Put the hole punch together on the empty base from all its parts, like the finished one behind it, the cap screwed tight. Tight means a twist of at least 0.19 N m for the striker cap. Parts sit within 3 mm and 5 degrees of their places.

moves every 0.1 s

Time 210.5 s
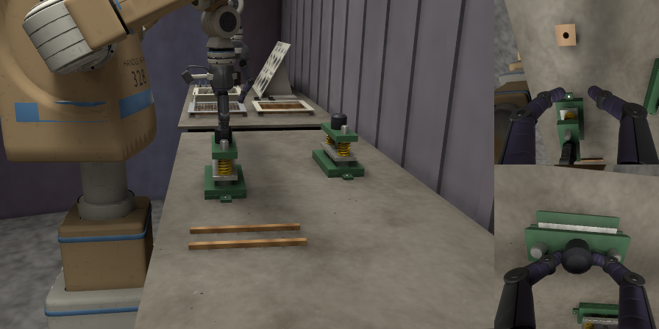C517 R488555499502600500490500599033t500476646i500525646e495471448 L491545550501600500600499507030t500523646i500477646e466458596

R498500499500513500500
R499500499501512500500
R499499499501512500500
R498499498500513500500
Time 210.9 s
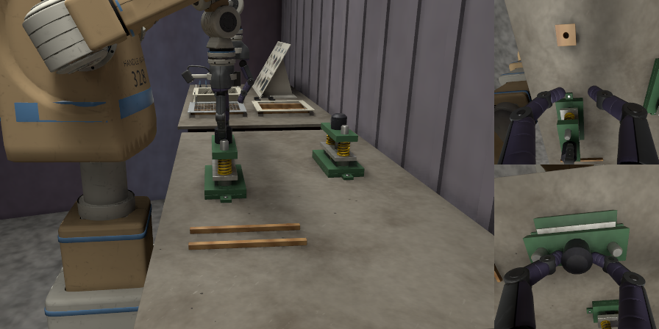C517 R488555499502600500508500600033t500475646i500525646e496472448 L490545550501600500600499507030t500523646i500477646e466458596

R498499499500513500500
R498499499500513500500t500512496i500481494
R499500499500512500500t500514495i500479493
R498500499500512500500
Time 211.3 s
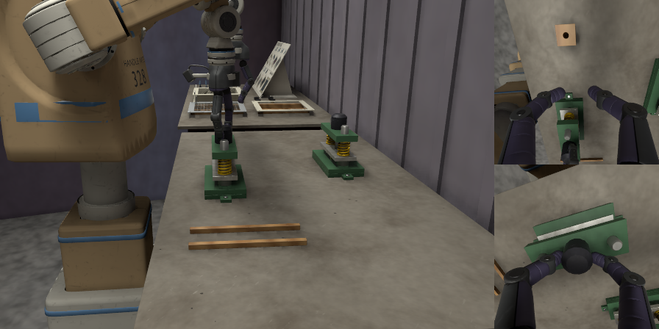C517 R488555499502600499526500597033t500476646i500525646e496473449 L491545550501600500600499507030t500523646i500477646e466458596

R498499499500513500500t500514496
R499499499501512500500
R499499499501513500500
R498500499500513500500
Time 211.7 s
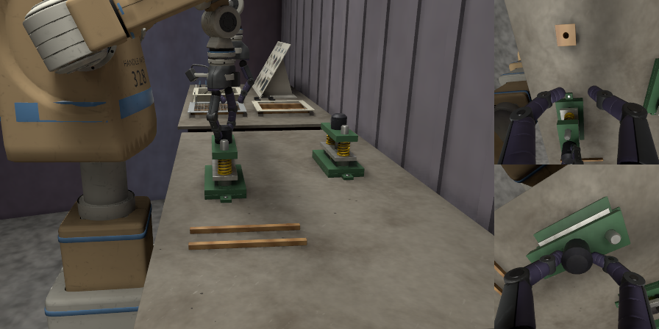C517 R488555499501600500543500590033t500476646i500525646e497474448 L491545550501600500600499507030t500523646i500477646e466458596

R498499499500512500500
R499499499500512500500t500512496i500481494
R499499499501512500500t500514495i500479493
R498499499500511500500
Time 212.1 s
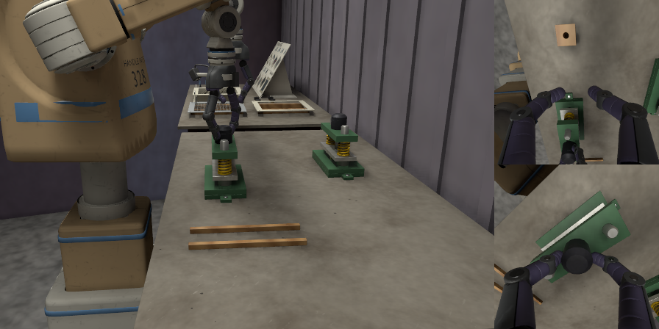C517 R488555499501600499558500582033t500475646i500525646e497475449 L490545550501600500600499507030t500523646i500477646e466458596

R498500499500509500500t500511497i500482495
R499500499500507500500t500513496i500480494
R499499499500505500500i500479493
hold
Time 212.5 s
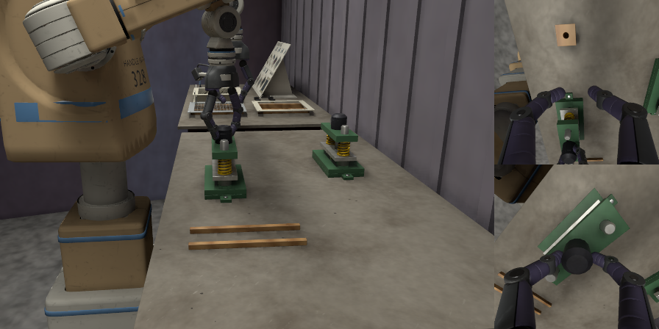C517 R488555498501600499566500575033t500476646i500525646e497476449 L490545550501600500600499507030t500523646i500477646e466458596

hold
Rt500510497i500484495
Rt500503499i500494499
Rt500499500i500501500
Rt500497500i500503500
Rt500495500i500505500
Rt500491500i500508500
Rt500493500i500506500
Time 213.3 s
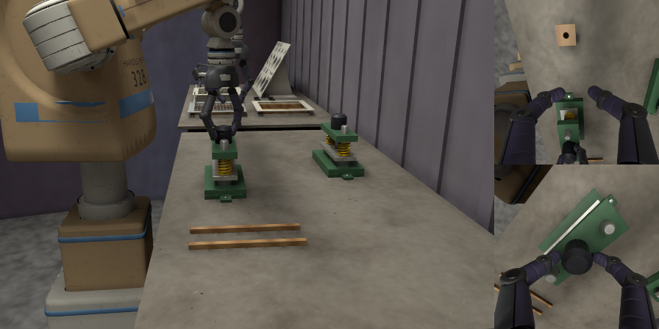C517 R488555499501600499567500575045t500469646i500531646e497476449 L490545550501600500600499507030t500523646i500477646e466458596

Rt500496500
R499498498500499500500i500501500
R499497499501494500500e498494498
R499496499501486500500e495486498
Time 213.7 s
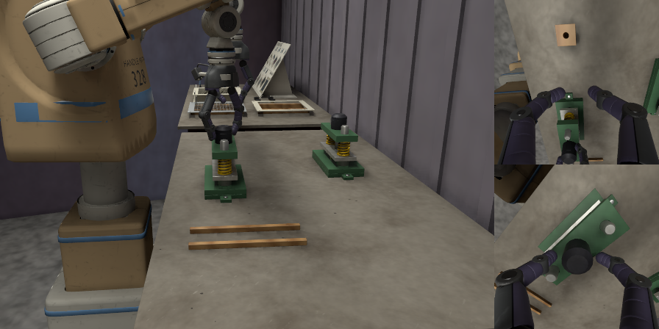C517 R488555499501600499564500577052t500465646i500534646e497475449 L491545550501600500600499507030t500523646i500477646e466458596

R499497499500477500500e493484499
R498498499500468500500
R499499499500459500500
R500499499500452500500
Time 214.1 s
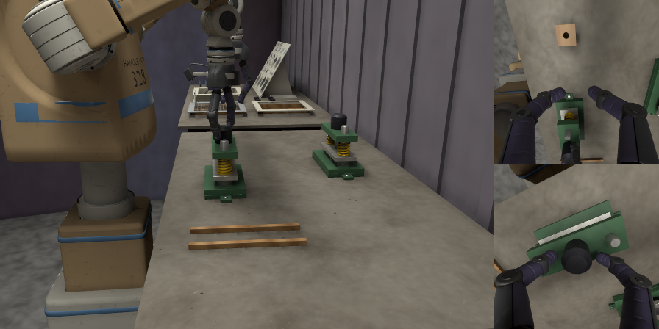C517 R488555499501600500525500597052t500465646i500534646e494470448 L490545550501600500600499507030t500523646i500477646e466458596

R499499499500449500500e495490500
R499499499500447500500
R499498498500447500500
R499498498500447500500
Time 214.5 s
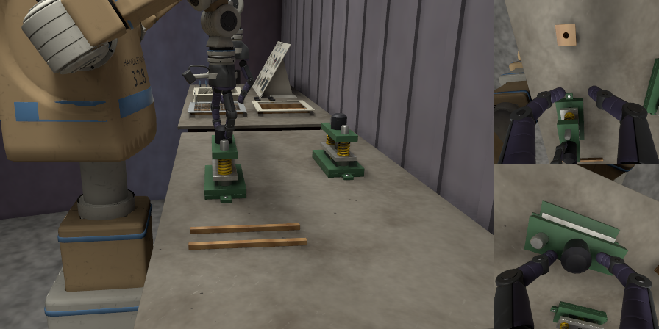C517 R488555499501600500454500589052t500465646i500534646e493466448 L490545550501600500600499507030t500523646i500477646e466458596

R499499498500447500500
R499499499500448500500e492491502
R499499499499447500500
R499498499500446500500
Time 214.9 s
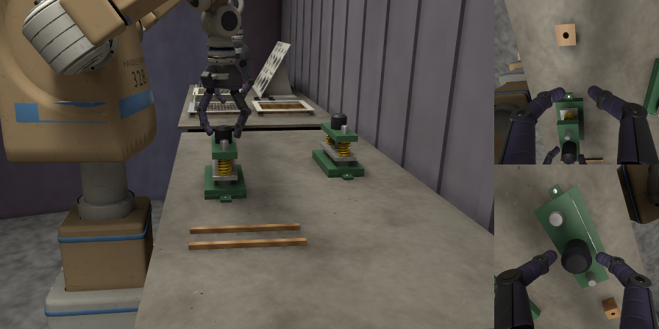C517 R488555499501600500405501532052t500465646i500534646e490462449 L491545550501600500600499507030t500523646i500477646e466458596

R499498499500448500500
R500499498500447500500
R500499499500446500500e492490502
R499499499500446500500
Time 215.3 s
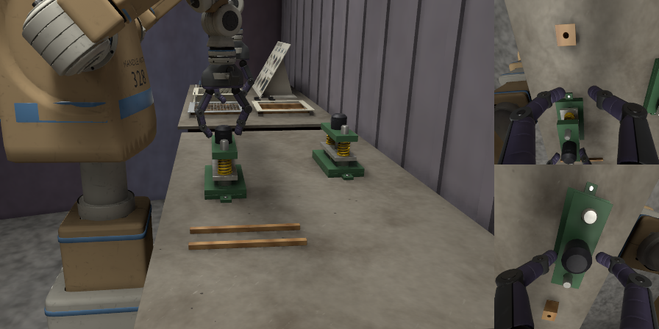C517 R488555500500600500409500458052t500465646i500534646e487459449 L491545550501600500600499507030t500523646i500477646e466458596

R499498499500447500500
R499499499500448500500
R499499499500447500500
R498499499500447500500e490492503
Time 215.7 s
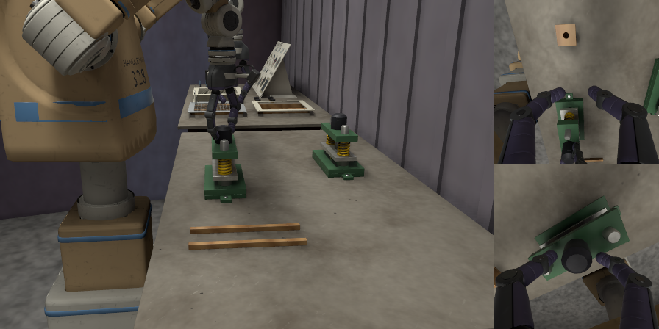C517 R488555500500600500462500407052t500465646i500534646e484455450 L490545550501600500600499507030t500523646i500477646e466458596

R499498499500447500500
R499499499500446500500
R499499499500448500500
R499499498500447500500
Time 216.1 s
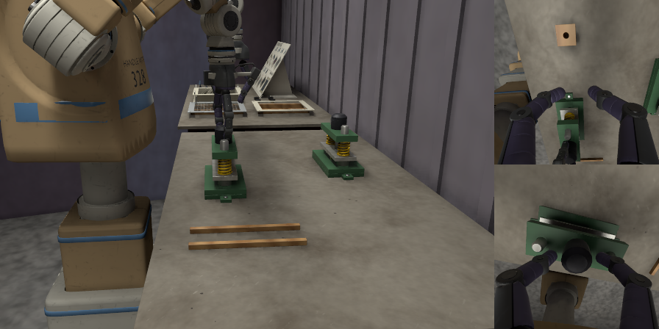C517 R487555499500600499537499407052t500465646i500534646e479452452 L490545550501600500600499507030t500523646i500477646e466458596

R499499498500447500500e498498500
R499499498500448500500
R499499499500451501500e500500500
R499498499500457501500e504502499
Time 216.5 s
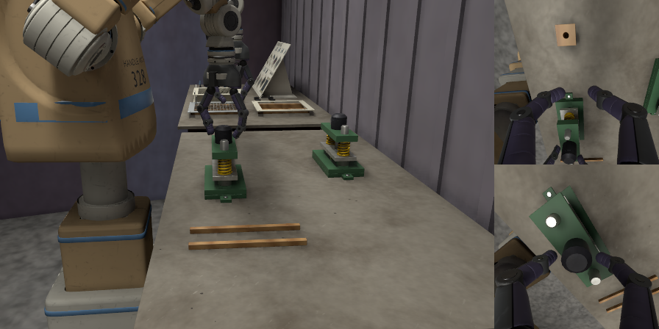C517 R487555499500600499590499455052t500465646i500534646e478451452 L490545550501600500600499507030t500523646i500477646e466458596

R499498498500463500500
R499499498500471500500
R499499499500478500500
R499499499500485500500
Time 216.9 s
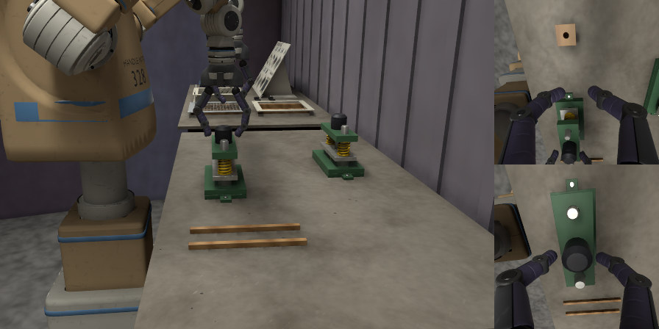C517 R487555499500600499600500498052t500465646i500534646e478451452 L490545550501600500600499507030t500523646i500477646e466458596

R499499499500492500500
hold
hold
Rt500505500i500495500
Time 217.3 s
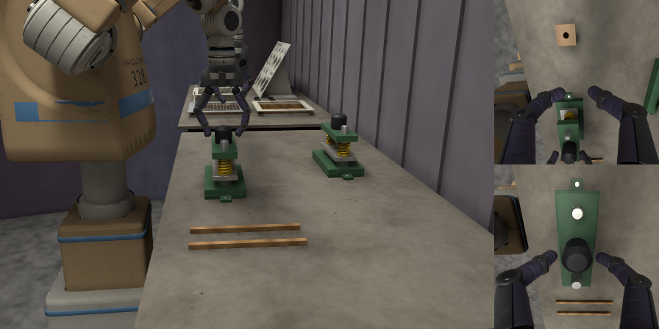C517 R487555499500600499600500505052t500465646i500534646e477451453 L491545550501600500600499507030t500523646i500477646e466458596

R499498499
R500498500
Rt500504500i500495500
Rt500504500i500495500
